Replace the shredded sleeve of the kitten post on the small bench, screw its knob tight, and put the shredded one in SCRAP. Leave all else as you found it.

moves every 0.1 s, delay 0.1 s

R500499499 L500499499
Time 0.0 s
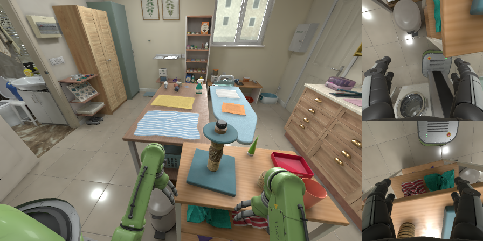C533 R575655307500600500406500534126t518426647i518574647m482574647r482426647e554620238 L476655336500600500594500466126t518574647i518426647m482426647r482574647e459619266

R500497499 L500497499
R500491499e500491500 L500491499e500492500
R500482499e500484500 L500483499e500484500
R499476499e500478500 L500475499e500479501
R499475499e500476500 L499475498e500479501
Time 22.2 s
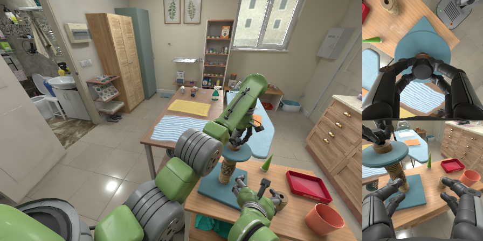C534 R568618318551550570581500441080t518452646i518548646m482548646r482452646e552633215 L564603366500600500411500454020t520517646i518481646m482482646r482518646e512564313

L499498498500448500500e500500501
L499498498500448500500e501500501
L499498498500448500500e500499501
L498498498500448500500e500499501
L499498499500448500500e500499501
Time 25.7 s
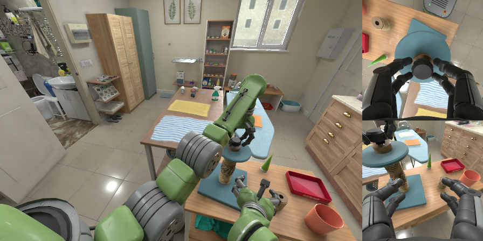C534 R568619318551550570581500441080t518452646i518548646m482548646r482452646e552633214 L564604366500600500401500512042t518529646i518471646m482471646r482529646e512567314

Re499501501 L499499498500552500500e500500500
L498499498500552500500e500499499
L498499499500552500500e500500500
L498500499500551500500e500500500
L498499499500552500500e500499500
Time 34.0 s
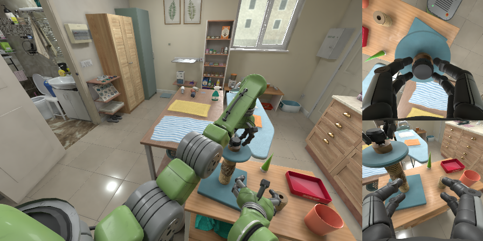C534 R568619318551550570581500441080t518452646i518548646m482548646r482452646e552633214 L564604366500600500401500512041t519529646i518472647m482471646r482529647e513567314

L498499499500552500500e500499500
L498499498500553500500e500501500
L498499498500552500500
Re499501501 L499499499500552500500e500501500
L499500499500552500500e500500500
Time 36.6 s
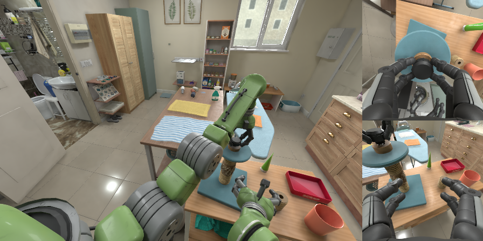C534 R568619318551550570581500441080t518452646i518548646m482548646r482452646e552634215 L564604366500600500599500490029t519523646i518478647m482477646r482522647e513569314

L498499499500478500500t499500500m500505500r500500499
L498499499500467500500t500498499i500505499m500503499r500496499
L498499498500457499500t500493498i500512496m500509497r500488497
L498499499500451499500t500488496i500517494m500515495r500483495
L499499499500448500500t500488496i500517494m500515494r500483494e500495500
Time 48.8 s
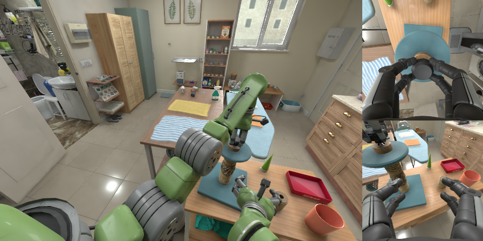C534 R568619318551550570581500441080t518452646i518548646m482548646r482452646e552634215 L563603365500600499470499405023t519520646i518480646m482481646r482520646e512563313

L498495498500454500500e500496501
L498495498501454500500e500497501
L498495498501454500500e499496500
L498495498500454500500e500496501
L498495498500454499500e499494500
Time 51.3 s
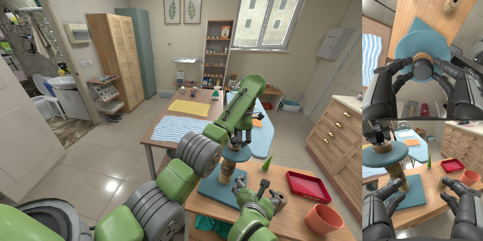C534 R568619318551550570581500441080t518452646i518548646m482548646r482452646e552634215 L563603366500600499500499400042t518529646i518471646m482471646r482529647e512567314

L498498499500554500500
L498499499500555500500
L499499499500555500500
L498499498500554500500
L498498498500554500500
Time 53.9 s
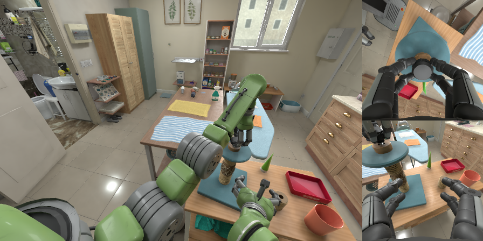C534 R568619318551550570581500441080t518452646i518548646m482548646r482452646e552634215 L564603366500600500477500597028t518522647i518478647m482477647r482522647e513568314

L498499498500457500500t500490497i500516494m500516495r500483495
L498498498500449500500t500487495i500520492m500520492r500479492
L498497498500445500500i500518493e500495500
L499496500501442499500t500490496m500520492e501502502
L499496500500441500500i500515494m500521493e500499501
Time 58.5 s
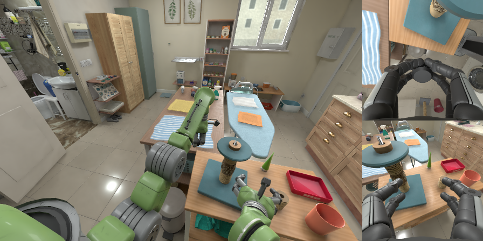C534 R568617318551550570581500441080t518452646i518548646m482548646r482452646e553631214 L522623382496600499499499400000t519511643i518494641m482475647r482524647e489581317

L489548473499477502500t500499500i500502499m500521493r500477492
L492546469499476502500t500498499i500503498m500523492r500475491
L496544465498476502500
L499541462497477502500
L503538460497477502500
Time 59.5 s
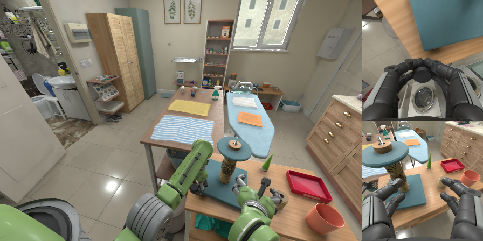C533 R568617319551550570581500441080t518452646i518548646m482548646r482452646e553631215 L519669347493599489577498436000t519510642i518494641m482475647r482524647e479605290

L501521494499493500500
L499513498
L499505499
hold
hold
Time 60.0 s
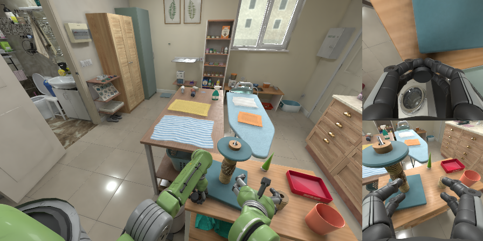C534 R568617319551550570581500441080t518452646i518548646m482548646r482452646e553631215 L520679343494599486584498446000t519510642i518494641m482475647r482524647e479609289

hold
hold
hold
L501499500
L501499500
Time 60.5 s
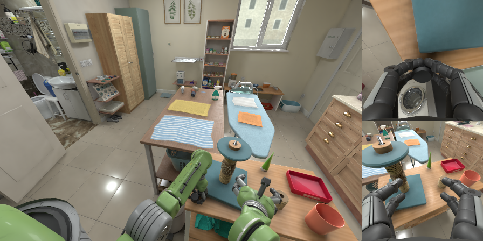C533 R568617319551550570581500441080t518452646i518548646m482548646r482452646e553631215 L520679343494599486584498446000t519510642i518494641m482475647r482524647e479609289

hold
hold
L500501499
L500503499
Re500499500 L500504499e499507499
L500504499e499508499
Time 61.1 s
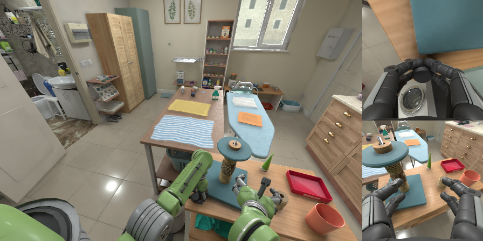C533 R568617319551550570581500441080t518452646i518548646m482548646r482452646e553631215 L521680343494599486584497446000t519510642i518494641m482475647r482524647e479610289

Re500500501 L499504498e499507499
L499504499
L500505499
L499499499i500503499
hold
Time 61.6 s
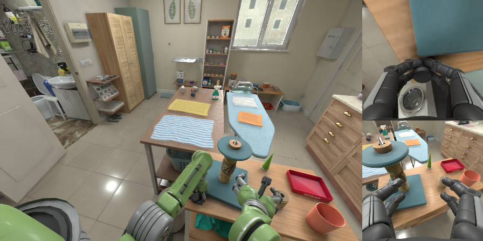C533 R568616319551550570581500441080t518452646i518548646m482548646r482452646e553630215 L521680343494599486584498446000t519510642i518495641m482475647r482524647e479611289

hold
hold
hold
hold
Lm500522492
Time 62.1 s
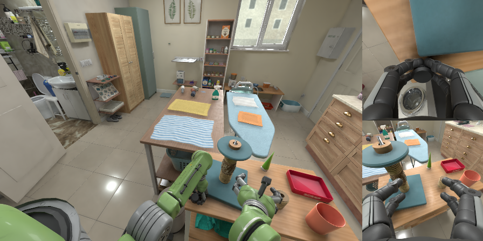C533 R568616319551550570581500441080t518452646i518548646m482548646r482452646e553630215 L520680343494599486584498446000t519510642i518495641m482475647r482524647e479611289

Lt500505502i500496502m500515495r500483494
Lt500517504i500481505m500500499r500499498
Lt500526504i500469505m500489499r500512499
L500500499t500522503i500468505m500488500r500515500
Lt500513500i500473502m500489499r500514500
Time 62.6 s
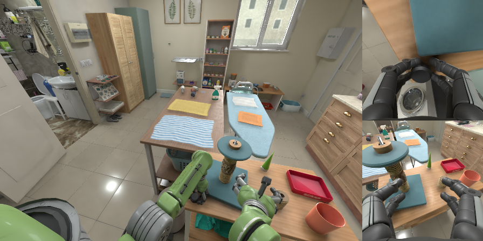C533 R568616319551550570581500441080t518452646i518548646m482548646r482452646e553630215 L520680343494599486584498446027t519526646i518483644m482470647r482525646e479611289

Li500487500m500495500r500507500
Li500492500m500499500r500502500
hold
Li500498500
hold
Li500500501
hold
Li500501501
hold
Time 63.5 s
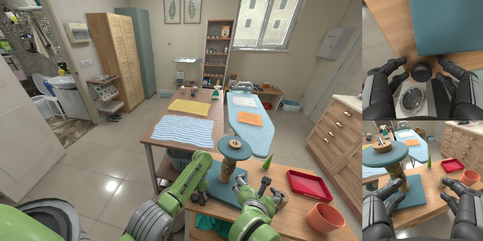C533 R568616319551550570581500441080t518452646i518548646m482548646r482452646e553630215 L521680343494599487584498446063t519539646i518460647m482462647r482538647e479611289

Li500501500
Li500502500
Re501494496 L499500499
L499493499
L500483499i500502500
L500472502500500499500
L499463507
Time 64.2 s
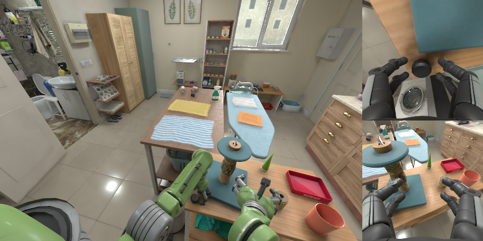C533 R568618319551550570581500441080t518452646i518548646m482548646r482452646e553630214 L521675343495599487584497446061t519539646i518462647m482462647r482538647e479608289

L498462517501501500500
L498464529501502500500
L498464537501502499500
L498463541502502499500
L497463541502502500500
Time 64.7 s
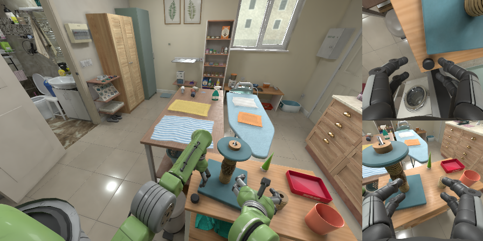C533 R568618319551550570581500441080t518452646i518548646m482548646r482452646e553630214 L520657357495599488583497444061t519539646i518462647m482462647r482538647e482599298

L498462540502502499500
L501458537503502499500
L504455533503502499500
L509453528503502499500
L513451523503502499500
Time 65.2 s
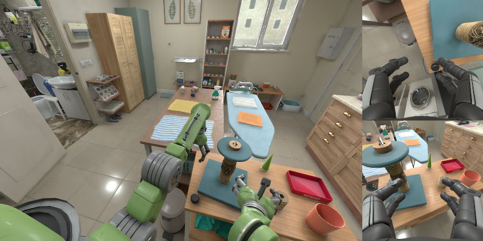C534 R568618318551550570581500441080t518452646i518548646m482548646r482452646e553630213 L521635378496600491580498441061t519539646i518462647m482462647r482538647e487585314

L518450517503502499500
Re499499501 L522449512503502498500e516476517
L526451504503502498500e518475511
Re499502503 L531455496502502499500e519467504
L537462486502502499500e521472497
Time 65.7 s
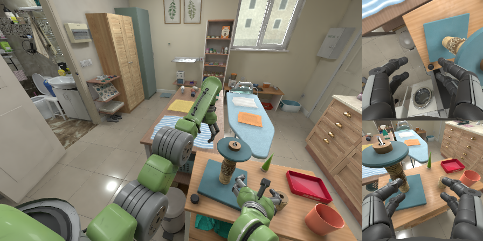C534 R568619318551550570581500441080t518452646i518548646m482548646r482452646e553630212 L533610385498600495578499438061t519539646i518462647m482462647r482538647e495569323

Re499502502 L540471479502502499500e522482491
L542478473503502498500
L543486468502502498500
L537491470501502499500
L530493475501502499500
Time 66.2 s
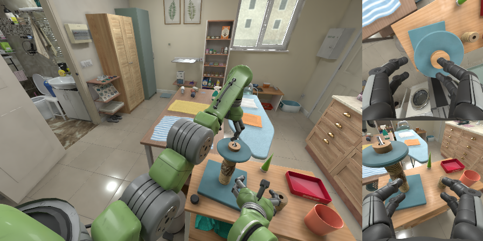C533 R568619318551550570581500441080t518452646i518548646m482548646r482452646e553632213 L556598372500600499576499434061t519539646i518462647m482462647r482538647e507558318

L520495482501502499500e512501492
L510497490
L502498496
L499499498
hold
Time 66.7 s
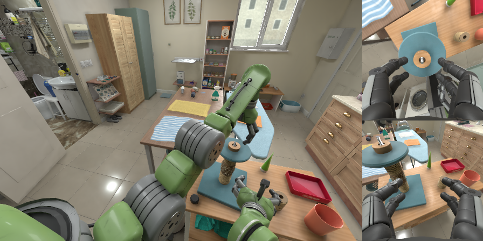C533 R568619318551550570581500441080t518452646i518548646m482548646r482452646e553632214 L564596366500600500574500433061t519539646i518462647m482462647r482538647e512557313

hold
hold
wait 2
L497499498
hold
hold
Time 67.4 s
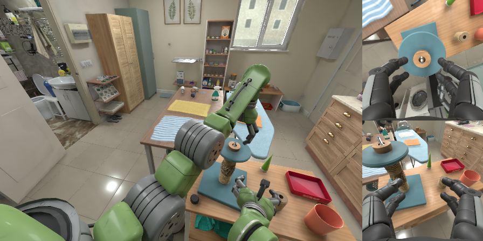C534 R568619318551550570581500441080t518452646i518548646m482548646r482452646e553632213 L564596365501600500574500433061t519539646i518462647m482462647r482538647e512557313

hold
L498506499t500498501i500502500m500502500r500498500
L498513499i500503500m500503500r500497500
L498519499t500493500i500510499m500510499r500490499
L498522499t499499500i500502500m500502500r500498500
L498523499t499493499i500509499m500509499r500491499
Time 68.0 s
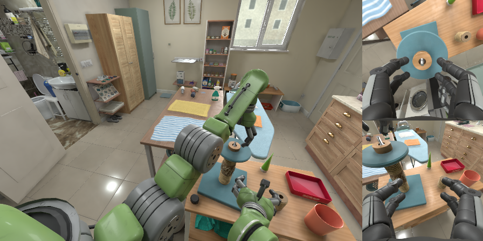C533 R568619318551550570581500441080t518452646i518548646m482548646r482452646e553632214 L564601366501600500574499433054t519536647i518465647m482465646r482535646e511562313

L498521499t500501500i500497500m500497500r500503500
L498515499
L498509499
L499504498
hold
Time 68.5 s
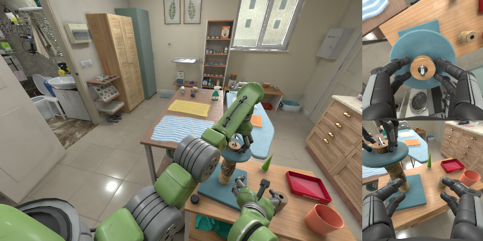C534 R568619318551550570581500441080t518452646i518548646m482548646r482452646e553632213 L564611366500600500574500433053t519534647i518466646m482466646r482534646e511570313

hold
Lm500500501
Lt500497500i500502501m500502501r500498501
Lt500495500i500504501m500504501r500496501
Lt500495500i500505500m500505500r500495500
Lt500495500i500505500m500505500r500495500
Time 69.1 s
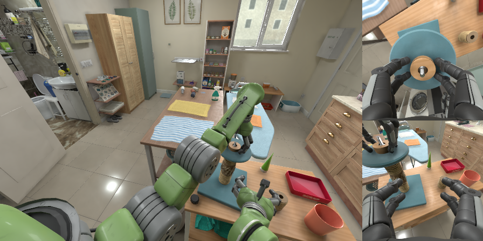C533 R568619318551550570581500441080t518452646i518548646m482548646r482452646e553632214 L564611366500600500574500433048t519531647i518467647m482467647r482533647e511570313

Lt500495500i500506500m500505500r500495500
Lt500495500i500505500m500505500r500495500
Lt500501500i500505500m500505500r500495500
Li500501500m500505500r500495500
Lt500497499i500502499m500502499r500498499
Lt500484496i500520494m500519494r500480494
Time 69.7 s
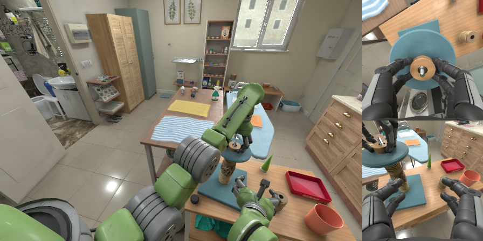C533 R568619318551550570581500441080t518452646i518548646m482548646r482452646e553632214 L564611366500600500574500433040t519528647i518472647m482473647r482527647e511570313

Lt500472489i500537484m500535484r500464484
Lt500466483i500547474m500545475r500454474
Lt499467484r500456475
L498500499t499471487i500543478m500541479r500459479
Lt499477491i500534485m500533486r500468486
Lt499478491i500533486m500532486
Li500534485
L499499499
L499492499t499476491i500536484m500534485r500466485
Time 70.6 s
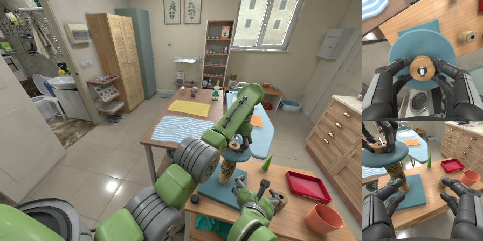C533 R568619318551550570581500441080t518452646i518548646m482548646r482452646e553632214 L564611366500600500574500433033t519524646i518474646m482475646r482524646e511570313

L499483499t499477491i500534485m500532486r500468486e501491502
L498473499t499476490i500536484m500534485r500466485
L497468499t499477491i500535485m500533486r500467486
L496467500t499474489i500538482m500536483r500464483
L493472502t499471487i500542479m500540480r500460480
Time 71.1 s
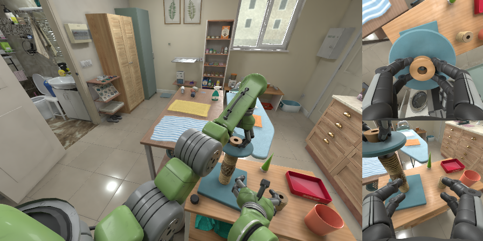C534 R568619318551550570581500441080t518452646i518548646m482548646r482452646e553632213 L564601366501600500574500433034t519524646i518474646m482475646r482524646e511562313

L486481508t499468485i500546475m500544476r500456476
L478489514
L468496522
R497500501 L461498527e482505516
R493500507500501500500 L456499529
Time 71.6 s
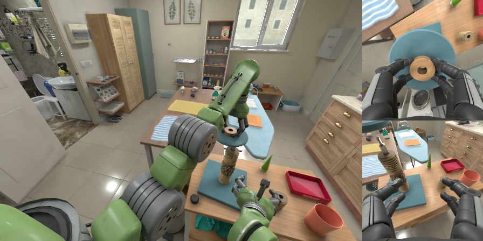C533 R568619318551550570581500441080t518452646i518548646m482548646r482452646e552632214 L555593373501600500574500433033t519524646i518475646m482475646r482524646e507554317

R489500515500502500500 L454499529
R482501527500503500500 L453498527
R476502536500504500500 L453499525
R472502542500505500500 L453499524e478506515
R471502544500505500500 L452499523
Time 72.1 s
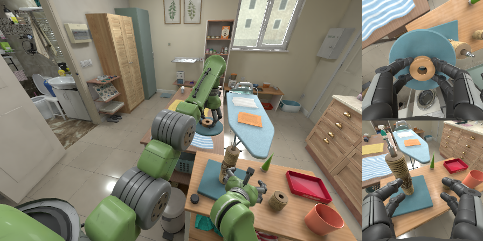C534 R561620330554551567578500437080t518452646i518548646m482548646r482452646e549631227 L532592389501600500574499433033t519524646i518475646m482475646r482524646e495555325

R474502540501504500500 L452499521
R479501532501503500500 L453498519
R486500519500502500500 L460498514
R493500509500501500500 L469498509
R498500503 L480498504
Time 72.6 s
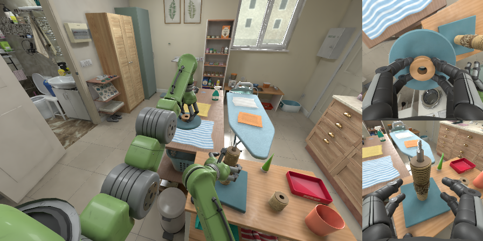C534 R550621349560550562572499431080t518452646i518548646m482548646r482452646e540627247 L507593401501600500574499433033t519524646i518475646m482475646r482524646e483556331

R501500499 L490498501
L497498499
hold
hold
hold
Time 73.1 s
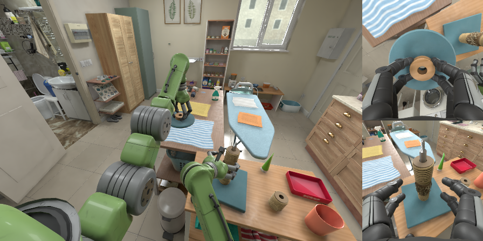C534 R549621350560550562572500431080t518452646i518548646m482548646r482452646e539627249 L501593403501600500574499433033t519524646i518475646m482475646r482524646e480556333

hold
hold
R501499498 L501498496
R502499497 L502498495e502505501
Le502505502
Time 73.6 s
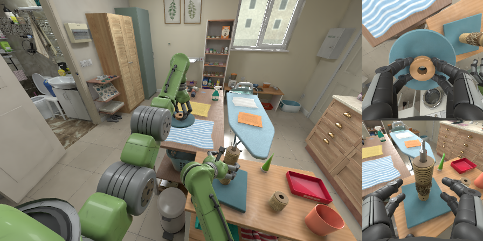C534 R549621350560550563572500431080t518452646i518548646m482548646r482452646e539627249 L501592403501600500574499433033t519524646i518475646m482475646r482524646e480555333

hold
hold
L500499497
R502500500t500503500i500498500m500498500r500502500
R507502506t500508500i500490500m500490500r500510500
R514504512t500502500i500498500m500498500r500502500
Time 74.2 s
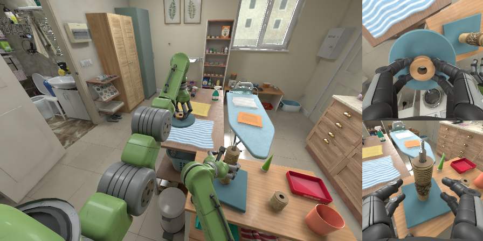C534 R550621350560550563573500431080t518452646i518548646m482548646r482452646e539627249 L502592403501600500574499433033t519524646i518475646m482475646r482524646e480556333

R519506518
R522507521501500500500i500503500m500503500r500497500
R522507521
R518506517
R512503511
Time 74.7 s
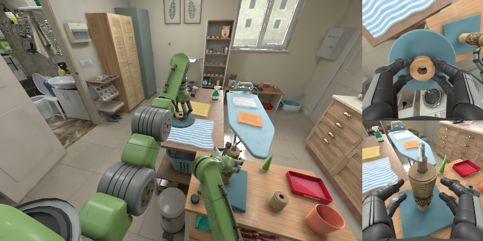C534 R560625360560550562572500431075t518454646i518545646m482545646r482455646e541627254 L502592403501600500574499433033t519524646i518475646m482475646r482524646e480556333

R507501505
R503500501
hold
hold
hold
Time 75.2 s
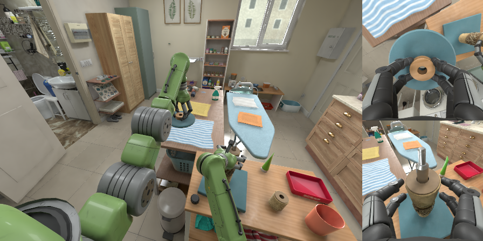C534 R563626364560550563572500431075t518454646i518545646m482545646r482455646e542627257 L502592403501600500574499433033t519524646i518475646m482475646r482524646e480556333

Rt500505500i500495500m500495500r500505500
hold
Rt500505500i500495500m500495500r500505500 Lt499468484i501545474m501543476r501457476
Rt500505500i500495500m500495500r500505500 Li501545474m501543476r501457476
Rt500505500i500495500m500495500r500505500 Li501545474m501543476r501457476
Rt500505500i500495500m500495500r500505500 Li501545475m501543476r501457476
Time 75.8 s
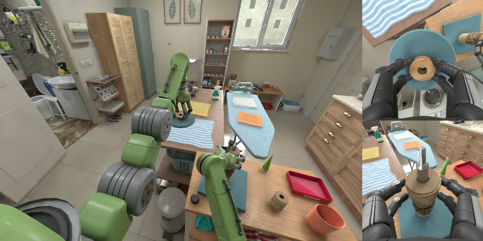C534 R563626364560550563572500431063t518460646i518540646m482540646r482460646e542627256 L502592403501600500574499433033t519524646i518475646m482475646r482524646e480556333

Rt500505500i500495500m500499500r500505500 Li501545475m501543476r501457476
Rt500501500i500497500m500497500r500503500 Li501545475m501543476r501457476
Rt500507499i500489499m500489499r500510499 Li501545475m501543476r501457476
Rt500512498i500481497m500480497r500517497 Li501545475m501543476r501457476
Rt500515497i500478495m500478495r500521495 Li501545475m501543476r501457476
Rt500514497 Li501545475m501543476r501457476
